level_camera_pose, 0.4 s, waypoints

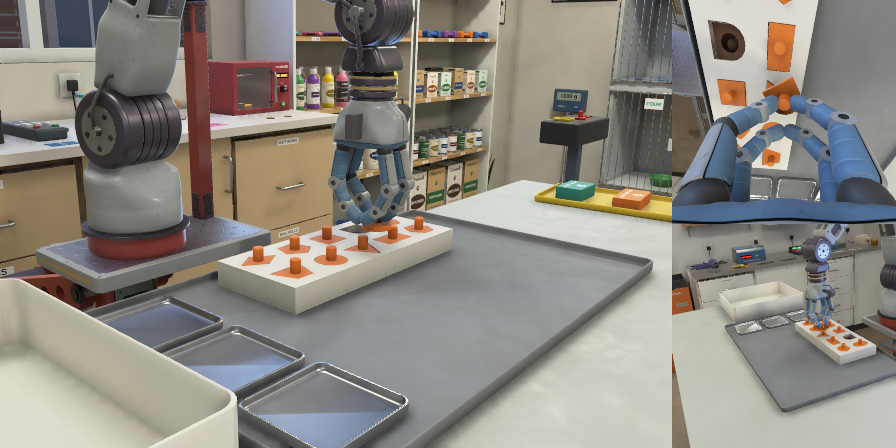R 46 223 853, 0 100 1, 83 0 -56, 9, tips 19 -12 146, 18 13 146, -18 6 144, -18 -6 144. Base. Camera 318, 0 27 96, 100 -1 0
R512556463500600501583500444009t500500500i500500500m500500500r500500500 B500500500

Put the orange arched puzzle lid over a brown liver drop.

R511556472500600500600500491000t500509496i500487494m500494497r500506497
